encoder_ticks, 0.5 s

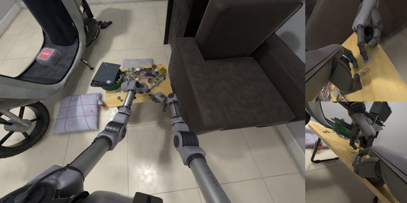R joints 39 -15 31 53 -47 -73, 593 79 -16, 4 43 -90, 58 73 37, 0, tips 33 78 94, 26 110 121, 5 40 64, -11 37 59, -27 36 54. L joints 33 -2 56 31 -61 -69, 643 172 11, 19 3 -98, -53 84 -7, 6, tips 15 -32 109, 22 -60 109, 5 -44 74, -11 -40 66, -27 -38 59. Torso joints 14. Base. Camera 219 12 804, 40 8 -91, 21 -98 0
2492,1875,2404,2655,1515,1216,0,33,78,94,26,110,121,5,40,64,-11,37,59,-27,36,54,2424,2031,2691,2406,1354,1266,6,15,-32,109,22,-60,109,5,-44,74,-11,-40,66,-27,-38,59,14,0,0,2048

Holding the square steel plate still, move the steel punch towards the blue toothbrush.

2489,1874,2407,2644,1514,1223,0,33,78,94,25,104,124,5,40,64,-11,37,59,-27,36,54,2433,2032,2648,2417,1382,1245,6,15,-32,109,22,-61,109,5,-44,75,-11,-40,65,-27,-38,59,13,0,0,2048
